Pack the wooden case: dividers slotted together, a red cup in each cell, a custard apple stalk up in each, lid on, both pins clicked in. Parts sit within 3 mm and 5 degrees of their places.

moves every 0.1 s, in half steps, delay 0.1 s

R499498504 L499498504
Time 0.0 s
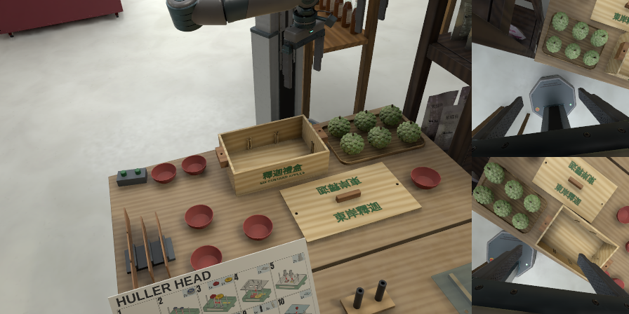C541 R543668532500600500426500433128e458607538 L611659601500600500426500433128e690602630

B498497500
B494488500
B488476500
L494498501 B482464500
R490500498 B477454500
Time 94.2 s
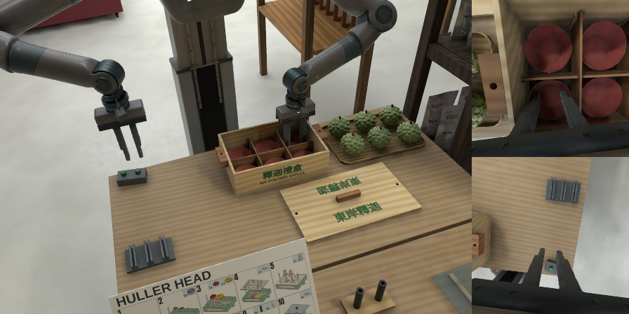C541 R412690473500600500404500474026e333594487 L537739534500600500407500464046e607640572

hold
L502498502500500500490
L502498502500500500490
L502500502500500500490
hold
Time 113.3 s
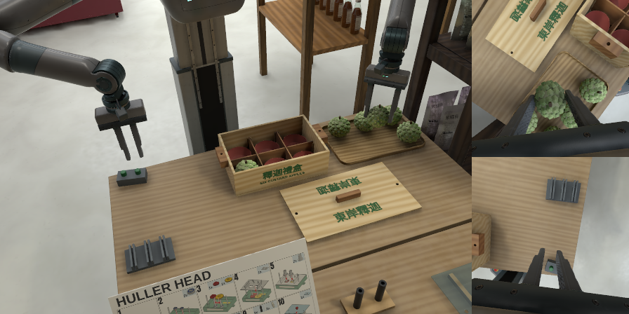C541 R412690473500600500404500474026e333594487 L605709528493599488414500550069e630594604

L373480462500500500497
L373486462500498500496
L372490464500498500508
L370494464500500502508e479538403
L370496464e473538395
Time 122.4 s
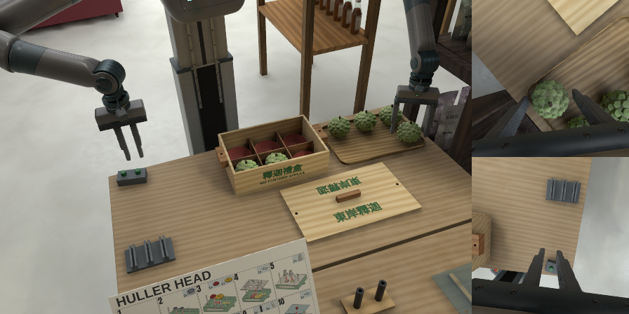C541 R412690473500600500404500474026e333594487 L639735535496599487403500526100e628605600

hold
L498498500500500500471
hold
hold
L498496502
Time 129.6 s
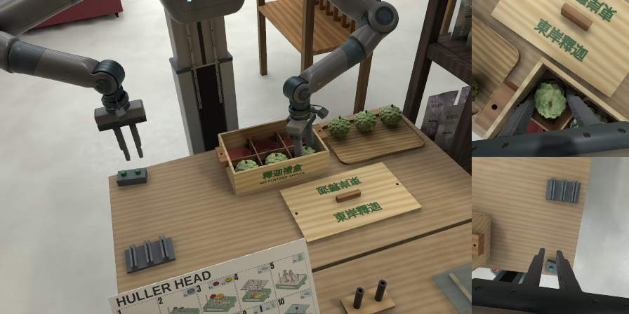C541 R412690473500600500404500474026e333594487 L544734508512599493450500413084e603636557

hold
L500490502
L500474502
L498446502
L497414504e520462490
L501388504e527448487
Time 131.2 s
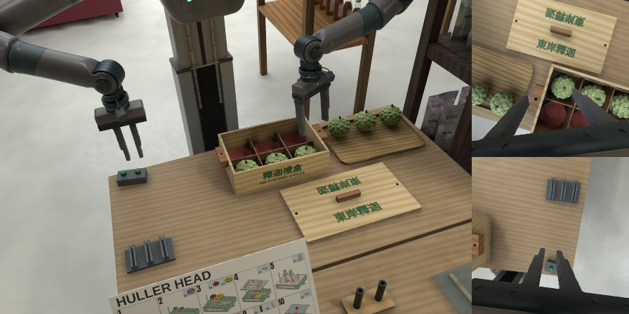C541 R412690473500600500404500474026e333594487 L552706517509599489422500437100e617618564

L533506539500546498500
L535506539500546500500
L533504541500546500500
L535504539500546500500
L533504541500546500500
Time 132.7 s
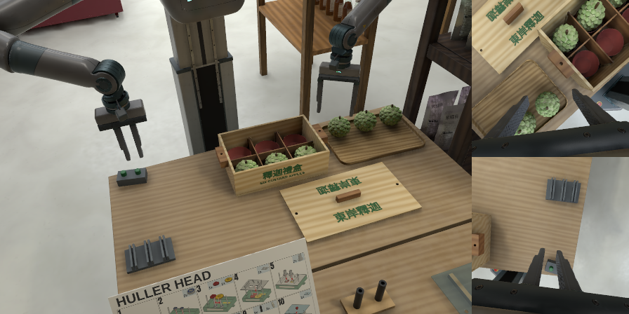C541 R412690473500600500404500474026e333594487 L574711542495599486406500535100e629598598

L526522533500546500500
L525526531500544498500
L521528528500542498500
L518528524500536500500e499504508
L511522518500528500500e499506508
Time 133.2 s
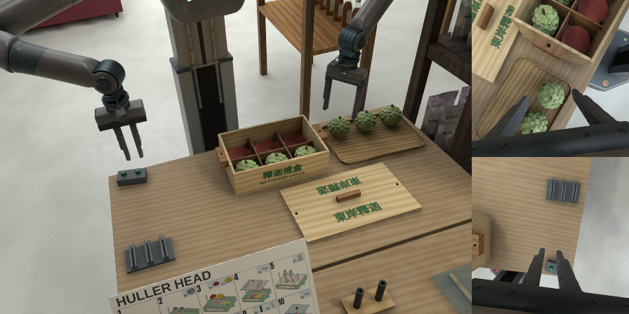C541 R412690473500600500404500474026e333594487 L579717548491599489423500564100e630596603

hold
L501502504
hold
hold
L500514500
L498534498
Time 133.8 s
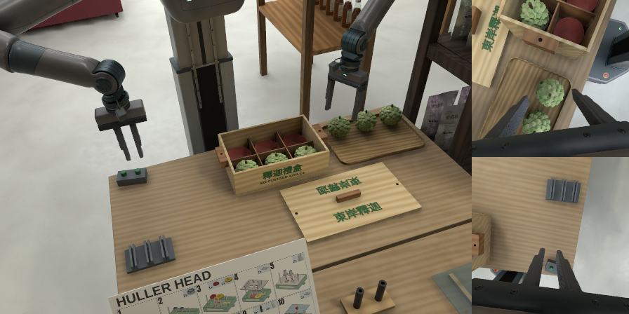C541 R412690473500600500404500474026e333594487 L580719550490599490429500571100e629597605

L498558498
L498570498
L498568500
L500556502
L500534502500500500500
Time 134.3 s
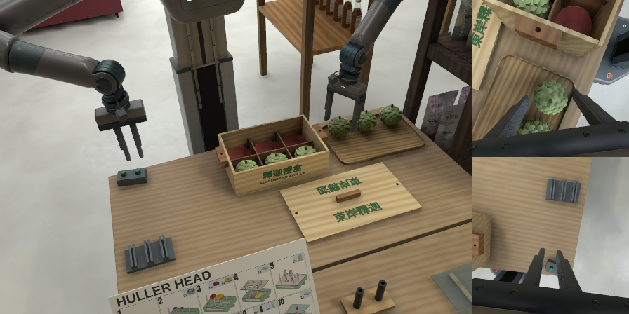C541 R412690473500600500404500474026e333594487 L580731549490599490429500570100e628603599

hold
L498502502
hold
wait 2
L500498502500500500471
hold
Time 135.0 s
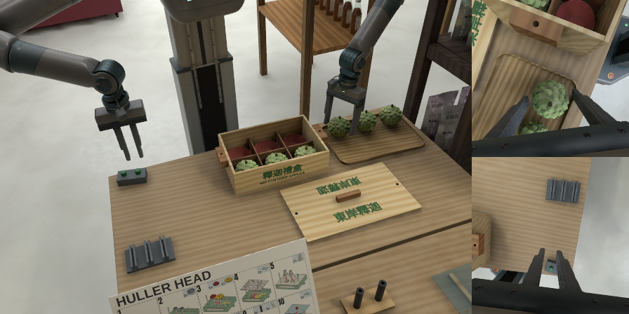C541 R412690473500600500404500474026e333594487 L580735549490599490429500570100e627606597

hold
hold
hold
hold
hold
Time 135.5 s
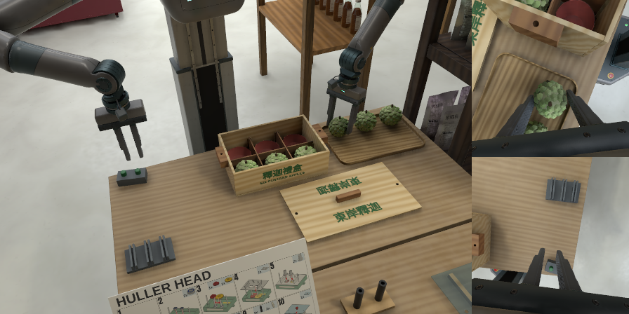C541 R412690473500600500404500474026e333594487 L580735549490599490429500570074e627606597

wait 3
L500496502500500500497
L500482502
L498462502
L494428499500504500500
L486398497500510500500e513444527
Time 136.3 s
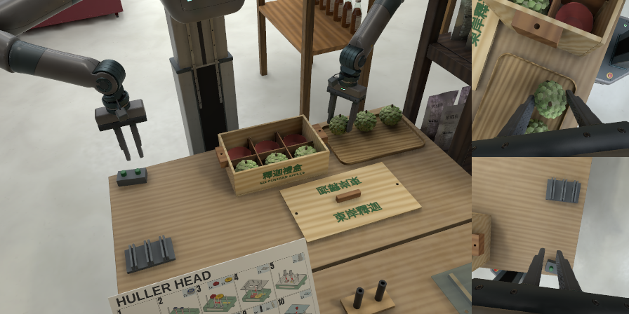C541 R412690473500600500404500474026e333594487 L580731549490599490429500570072e628605598

L471380493500522500500e512442521
L453380489500534500500e509450506
L432398481500542500500e505470474
L417422476500546500500e500488443
L398454471500546500500e496508404
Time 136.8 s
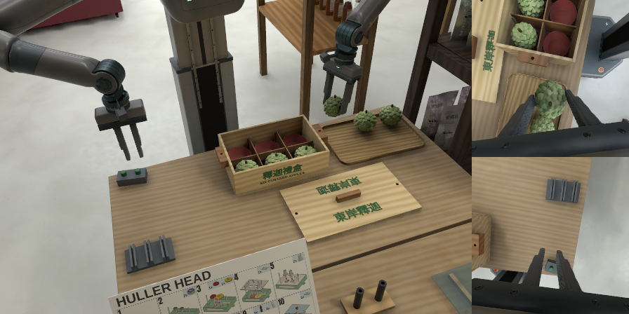C541 R412690473500600500404500474026e333594487 L572708547489599492445500583071e630594602

L384476466500546500500
L374492464500546500500
L371496462500546502500
L370498464500546502500
L370498464500546502497e434538341
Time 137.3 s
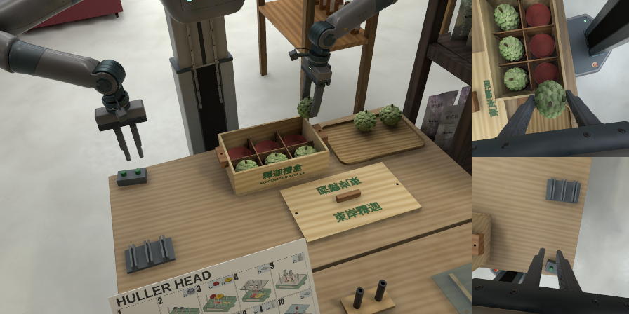C541 R412690473500600500404500474026e333594487 L547704539487599497476500597071e626600576

L370498464500546500496e422534339
L371498462500546500508e409530343
L371498462498546502508e399526353
L373498462498546502500
L373500462498546502500
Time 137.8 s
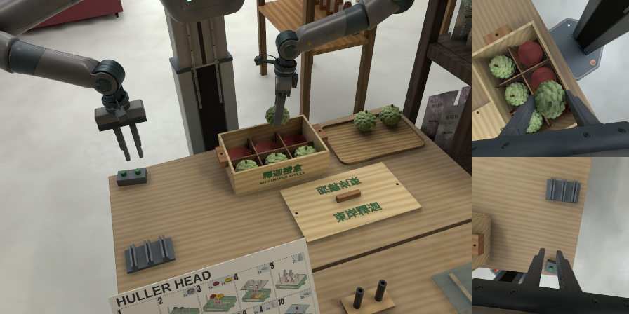C541 R412690473500600500404500474026e333594487 L519705530486599502511500599069e609608543

L374498464500546500500
L376498465500544500500
L384498466500542502500
L407498473500534502500
L436498482500524502500
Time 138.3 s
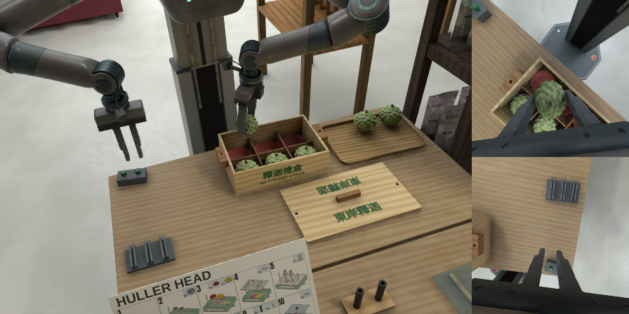C541 R412690473500600500404500474026e333594487 L492705522488599506543500590069e583610517

L467496492
hold
hold
hold
hold
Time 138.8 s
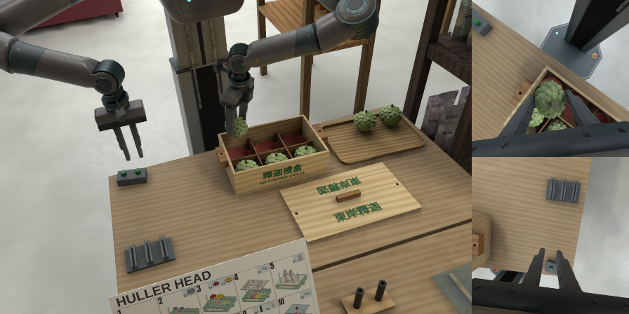C541 R412690473500600500404500473026e333594487 L486705520488599507550500587069e574610512

L500510502
L502526502
L501554504498500500500
L504578503
L502596502
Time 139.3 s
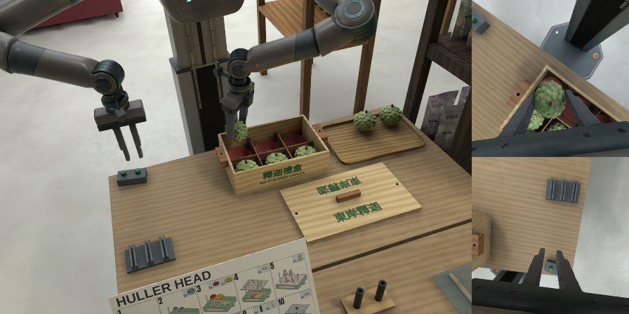C541 R412690473500600500404500474026e333594487 L486711520488599507549500587069e574613512

L502600502e481558517
L502586502
L500566502
L500544502
L502530502
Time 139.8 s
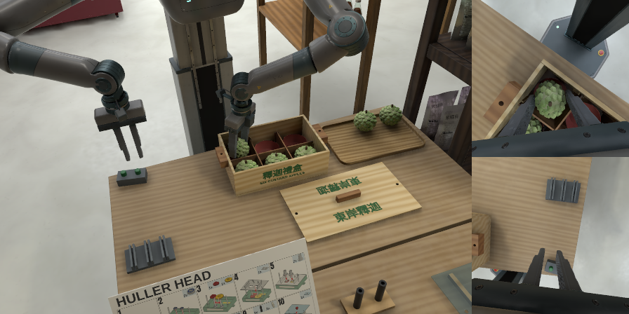C541 R412690473500600500404500474026e333594487 L486730520488599507550500587069e571625516

L502516502
hold
hold
hold
L502498502500502500516
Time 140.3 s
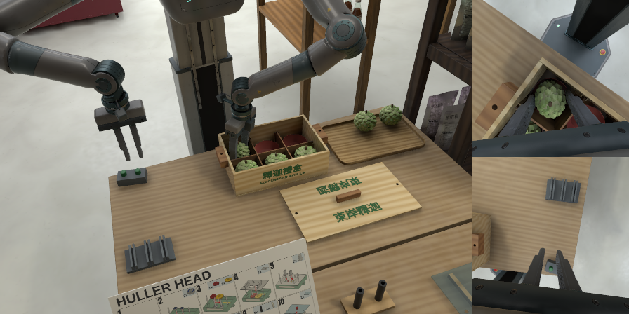C541 R412690473500600500404500474026e333594487 L486733521488599506549500587069e570628517

hold
hold
hold
L502496502
L502482500
L502462500
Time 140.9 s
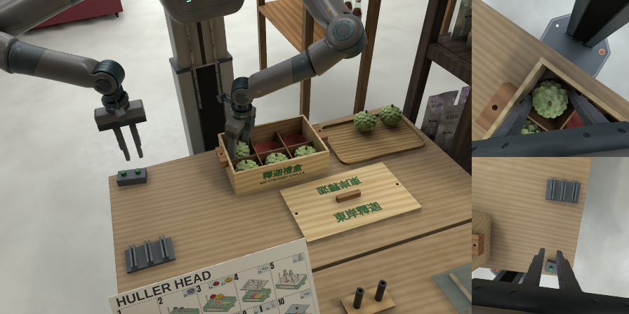C541 R412690473500600500404500474026e333594487 L486733521488599507550500586085e570627517

L502426500
L504394503
L509374504500498500500
L523376508500496498500
L556410518499484496500
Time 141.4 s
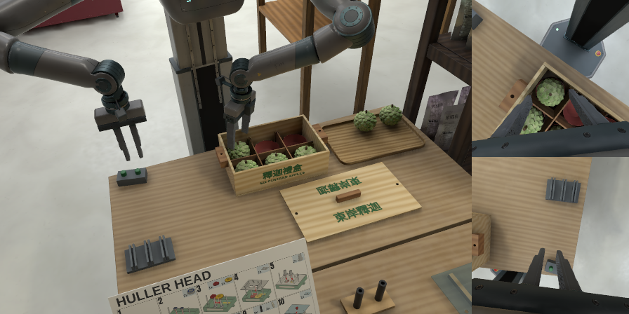C541 R412690473500600500404500474026e333594487 L487714520488599506550501587085e573618514

L592450529499472494514
L621486539497462493500e605482570
L635502541498458491500
L637508542498458491500
L636510544499458492500
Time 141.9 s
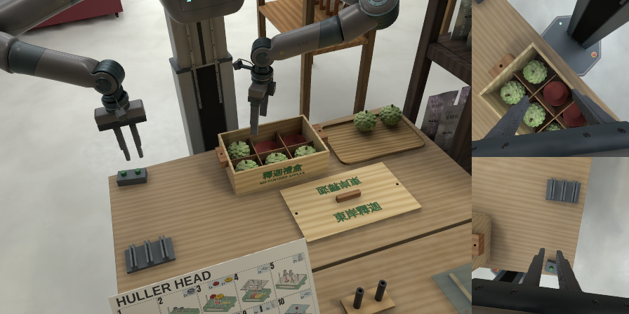C541 R412690473500600500404500474026e333594487 L508706526491600502529501596099e591610523

L636510544499458492500
L636510544500458490500
L636510544500458490500
L636510544500458490500e577470622
L638510544500458490500e569462623
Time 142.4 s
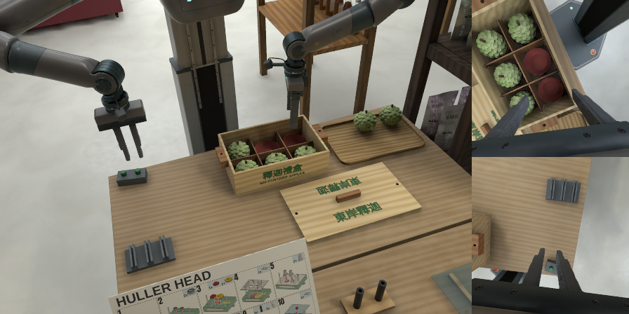C541 R412690473500600500404500474026e333594487 L537708535497600500498500600099e613607548

L636510544500458490500e561470633
L636510544502458490500e551482644
L636510546504458491500e541482640
L638510546504458491500e532470624
L638508544504458491500
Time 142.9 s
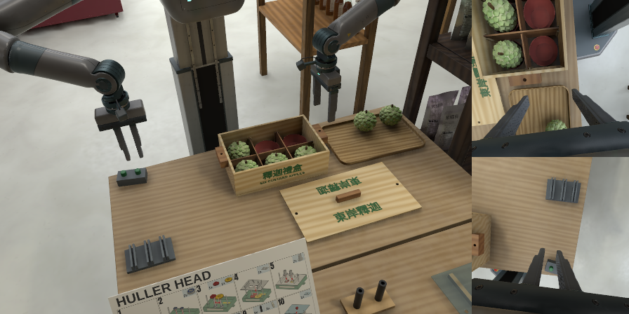C541 R412690473500600500404500474026e333594487 L567711544504600502467500594099e626601578

L636508544504458491500
L634510545504458491500
L628516544503458493500
L618524542505460493500
L592530531503468494500
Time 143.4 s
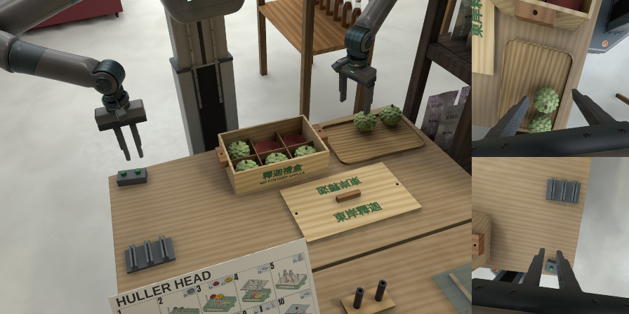C541 R412690473500600500404500474026e333594487 L596714553508599506439500579099e630594601

L561530522503478494500
L529520509
hold
L502502502500498498500
hold
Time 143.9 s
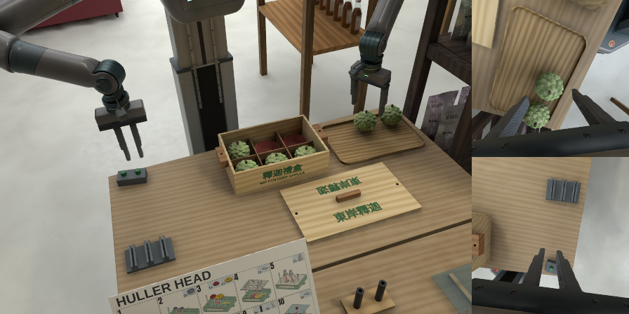C541 R412690473500600500404500474026e333594487 L606719557510599510429500571099e630594605

hold
L498514500e500504480
L496532497
L497556495
L496570497
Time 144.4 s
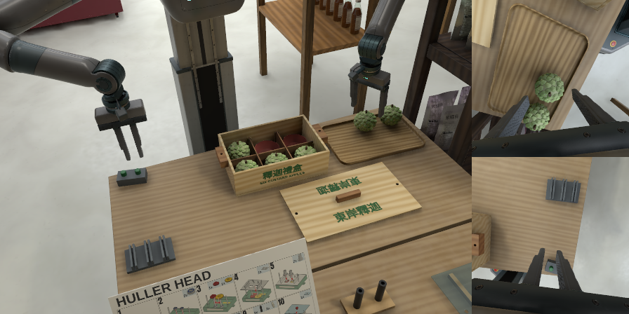C541 R412690473500600500404500474026e333594487 L606722556510599510429500570099e630595603

L498568500
L498556502
L498534502
hold
hold
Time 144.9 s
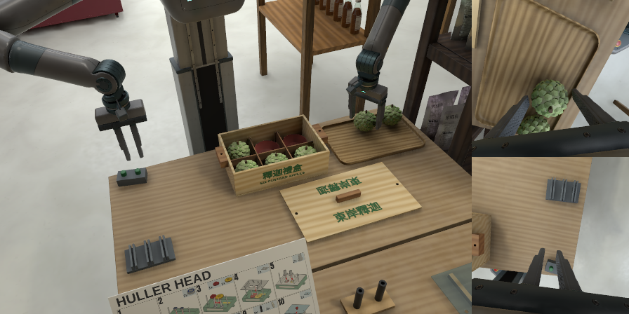C541 R412690473500600500404500474026e333594487 L606734556510599510429500570099e628602596

hold
L500498502500502500472
hold
hold
hold
hold
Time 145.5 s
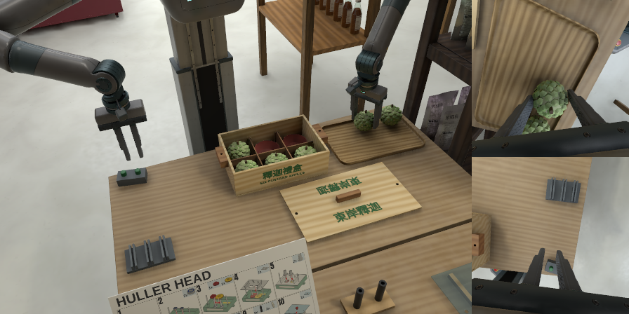C541 R412690473500600500404500474026e333594487 L606735556510599510430500571078e628603596

hold
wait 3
L500498500500500500497
hold
hold
L500494500
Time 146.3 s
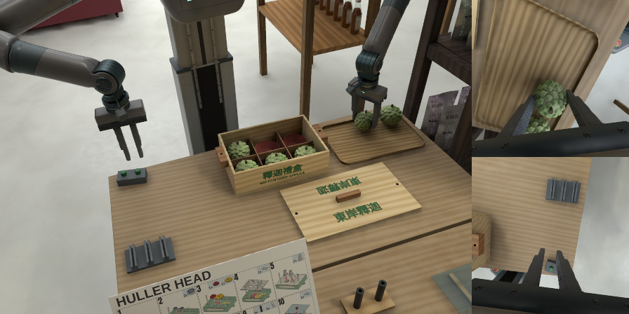C541 R412690473500600500404500474026e333594487 L606734556510599510430500571071e628602596

L500482502
L498462502
L486430497500498500500
L469406492500496500497
L438402482500494500496e507466505
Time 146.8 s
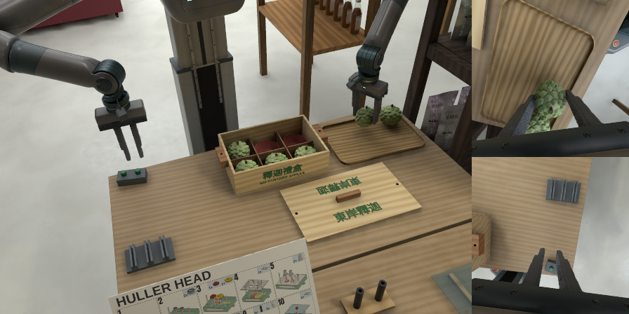C541 R412690473500600500404500474026e333594487 L605727556510599510429500571071e629600598

L409414475500492500508e503482474
L390426469500490500508e499498449
L382434466500490500500e496508434
L381440464500490502500e490514421
L376448465500490502500e483520403
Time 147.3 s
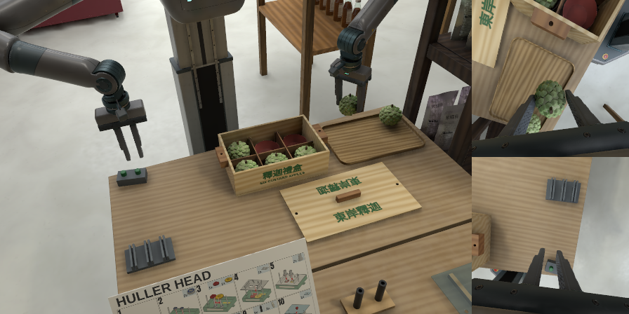C541 R412690473500600500404500474026e333594487 L585710550510599510425501566070e629596594

L372462464500490502500e474530387
L370476464500490500500e464542375
L369488461500490500500e453550369
L369496461500490500500e441556369
L367498461500490502500e430558373
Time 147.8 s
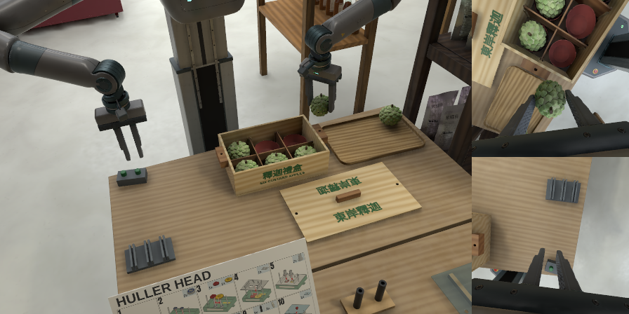C541 R412690473500600500404500474026e333594487 L558704541509599511420501560069e624603570

L367500463500490502500e421556376
L367500463500490502500
L368500463500490502500
L371500462500490502500
L378500465500490502500
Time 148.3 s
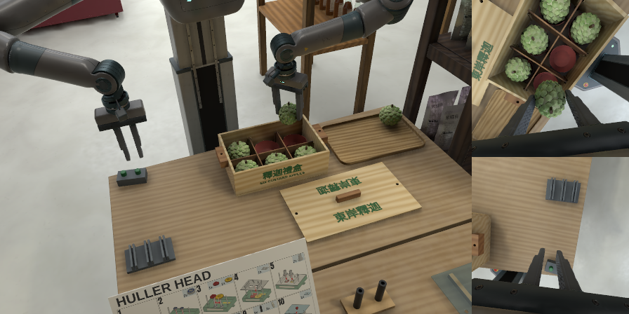C541 R412690473500600500404500474026e333594487 L529705533508599512416500554069e607616544

L402500471
L430498481500494500500
L463498491
hold
hold
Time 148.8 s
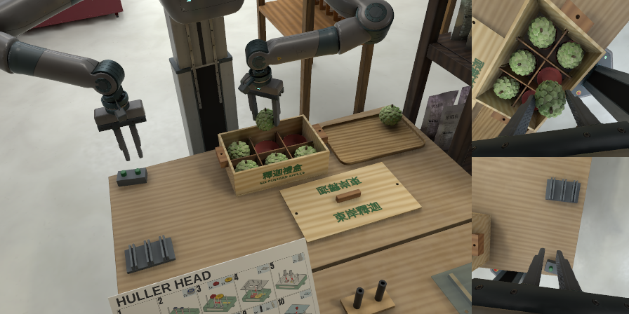C541 R412690473500600500404500474026e333594487 L512705527507599512413500550069e590624530

hold
hold
L502510502e498498498
L502524502
L502554502
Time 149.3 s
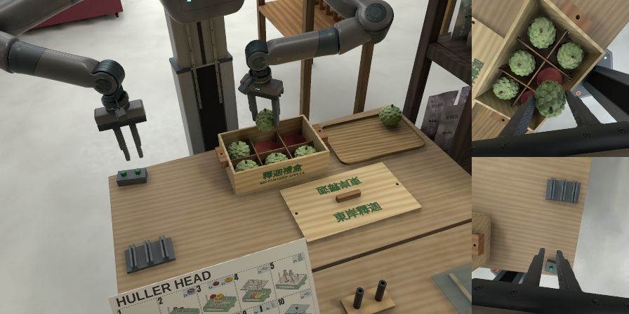C541 R412690473500600500404500474026e333594487 L512706527507599512413500550069e590624530

L502578502
L502598502
L502600502
L500586502
L500566502
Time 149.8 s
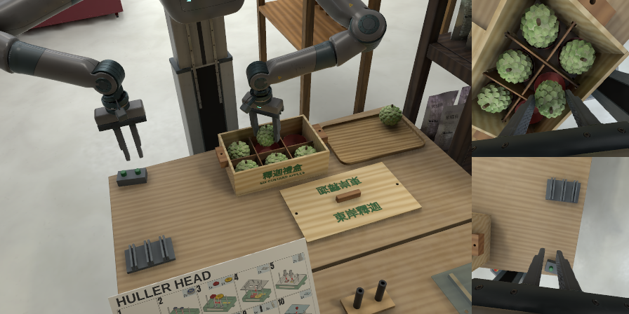C541 R412690473500600500404500474026e333594487 L512724527507599513413500550069e588632533

L502546502e491518506
L502532502e493510503
L502516502
hold
L502500502
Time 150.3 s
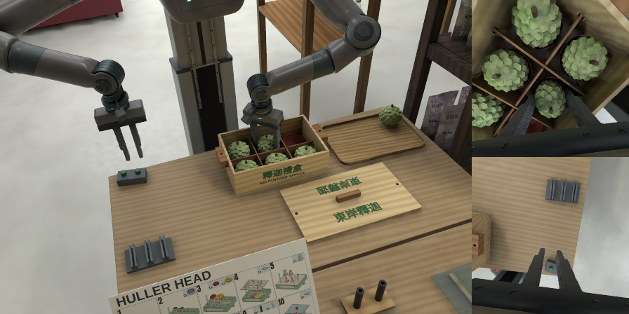C541 R412690473500600500404500474026e333594487 L512733527507599512413500550069e585637535

hold
hold
hold
L502498502498500500516
hold
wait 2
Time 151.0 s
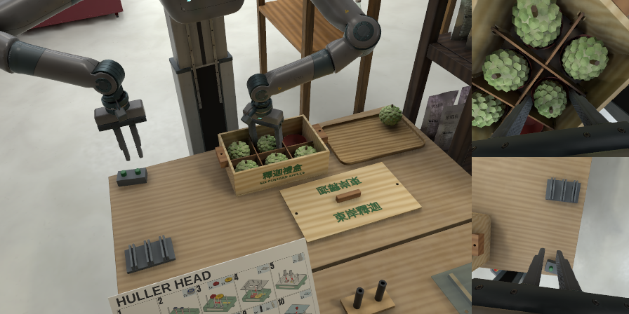C541 R412690473500600500404500474026e333594487 L512733527507599511413500550085e585637536

L500496502
L500482502
L498462500
L500426500
L500396500
L508374501e527432473
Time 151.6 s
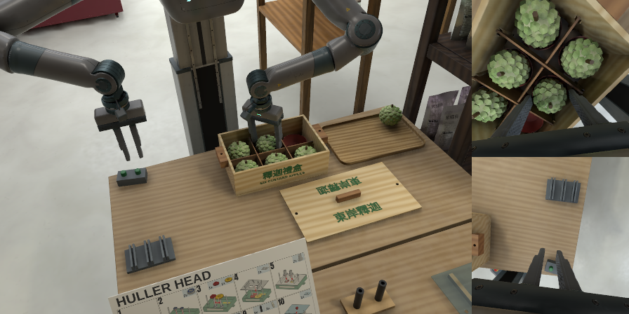C541 R412690473500600500404500474026e333594487 L512728527507599511413500550085e586635535

L521374508
L558408519502498500500
L596452532502496500515
L625490542502494500500
L634506545500494500500
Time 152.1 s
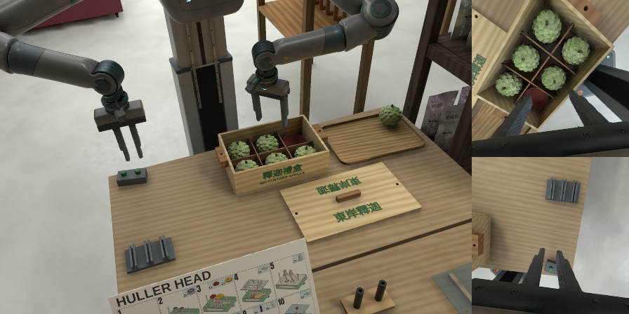C541 R412690473500600500404501474026e333594487 L519706529507599511413500549087e597621535

L634514545e593454613
L632514545500496498500
L633514541500494498500
L633514541
L635514541500494500500
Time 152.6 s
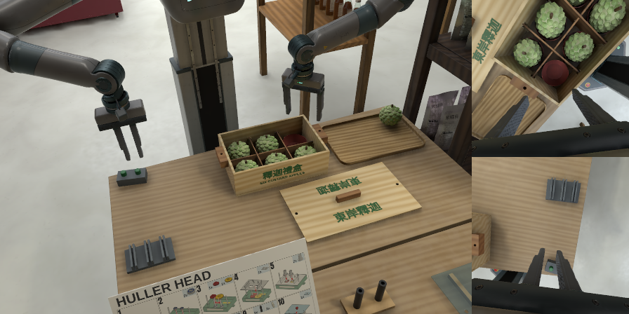C541 R412690473500600500404500474026e333594487 L548709538506599512411500546100e617612560

L632516543500494500500e547450619
L632516543500494500500e538450613
L632514543500494500500e528452603
L633514541500494498500
L632514543500494498500
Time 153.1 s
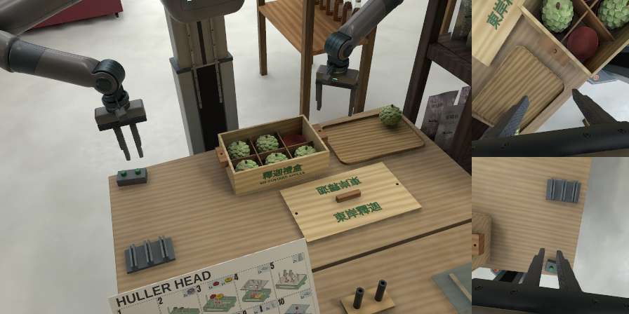C541 R412690473500600500404500474026e333594487 L577712547505599513409499542100e628601586

L632514543498494498500
L632514543498494500500
L632514543498494500500
L630514543500494498500
L629514540500494498500
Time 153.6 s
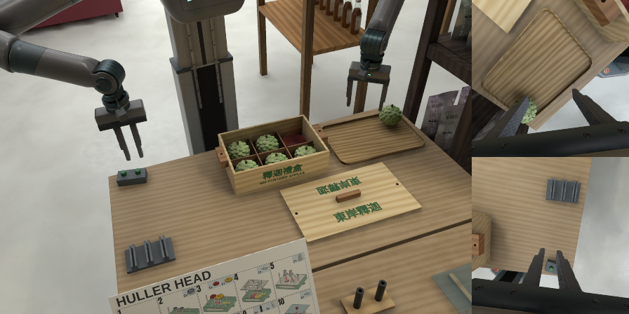C541 R412690473500600500404500474026e333594487 L605716555505599512407500538100e630594606

L623512539
L600510531500496500500e500484522
L571506523
L539502511
hold
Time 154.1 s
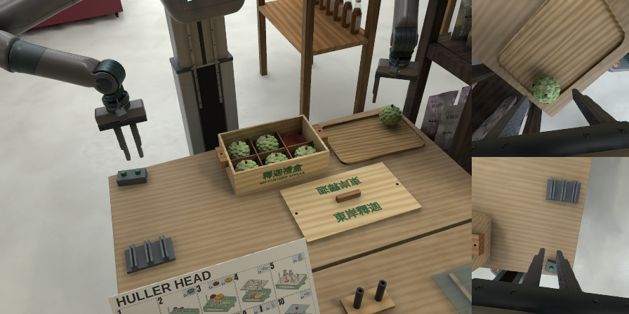C541 R412690473500600500404500474026e333594487 L629719563504599513406499534100e630591614

hold
hold
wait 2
L498498502
hold
hold
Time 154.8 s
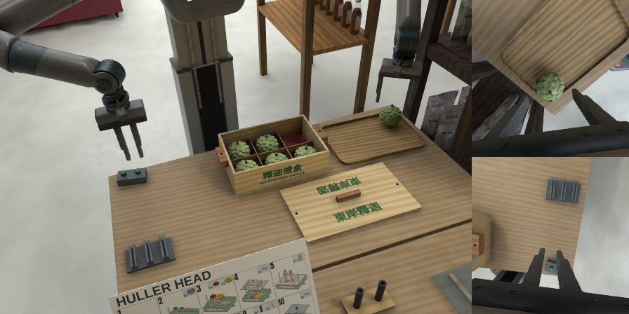C541 R412690473500600500404500474026e333594487 L631719563504599513406500534100e630591614

L496514499
L496532499
L496556497500500498500
L498570498
L498568500
L498556500
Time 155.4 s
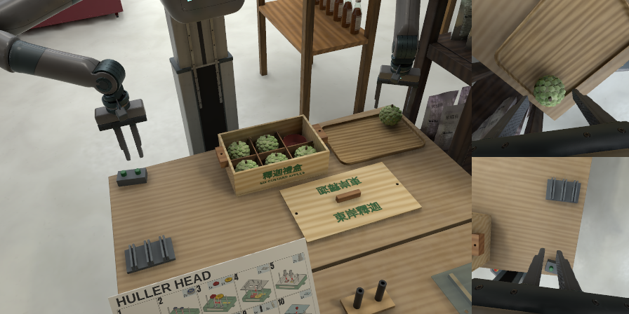C541 R412690473500600500404500474026e333594487 L631727563505599513406500534100e630595609

L498532500
hold
L498502502
hold
hold
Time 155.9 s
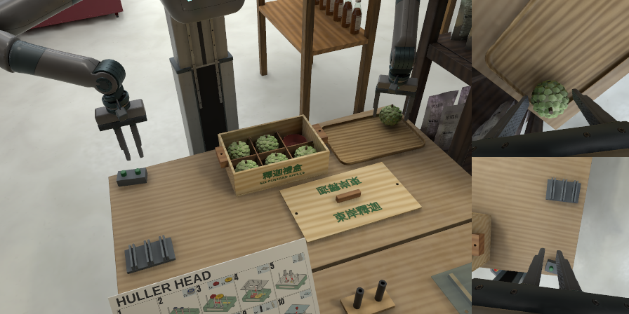C541 R412690473500600500404500474026e333594487 L631734562505599513406500534100e629599604

L500498502500500500471
hold
hold
hold
hold
